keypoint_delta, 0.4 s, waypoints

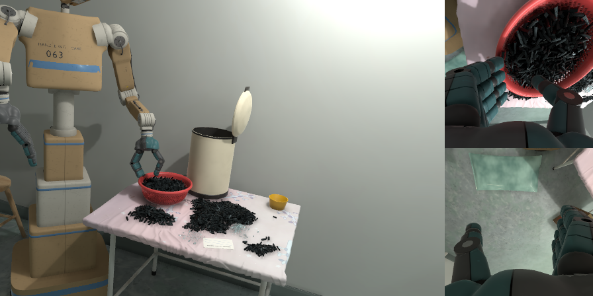R -669 428 1089, 0 100 0, 88 0 47, 156, tips 0 -96 181, 43 93 184, 14 93 184, -14 93 184, -43 93 184. L -296 654 1700, 16 96 -23, 99 -16 4, 55, tips 0 41 180, 43 -40 184, 14 -40 184, -14 -40 184, -43 -40 184. Camera 1472, 4 27 96, 99 -13 0

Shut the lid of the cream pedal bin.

R501500501499499500499500500 L517462495497500499506500500t500500500i500503500m500502500r500502500l500502500
